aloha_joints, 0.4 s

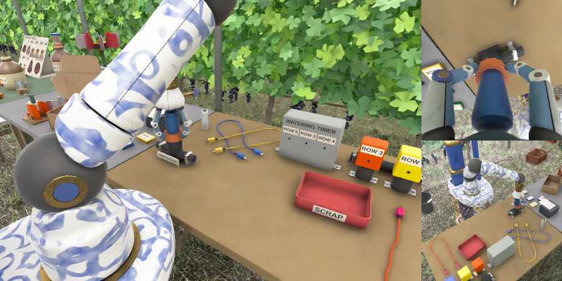R joints 24 48 69 107 -51 63 -152, 460 187 99, 0 0 -100, -79 -61 0, 55, tips 0 -35 146, 31 18 146, -31 18 146. Torso joints 448. Base. Camera -49 -339 462, 70 52 -48, 59 -81 -2
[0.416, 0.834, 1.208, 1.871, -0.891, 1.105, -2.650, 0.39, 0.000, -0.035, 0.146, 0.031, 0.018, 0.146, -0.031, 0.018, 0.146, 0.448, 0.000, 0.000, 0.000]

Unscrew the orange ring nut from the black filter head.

[0.415, 0.836, 1.206, 1.872, -0.894, 1.103, -2.655, 0.30, 0.000, -0.036, 0.146, 0.032, 0.018, 0.146, -0.031, 0.019, 0.146, 0.448, 0.000, 0.000, 0.000]
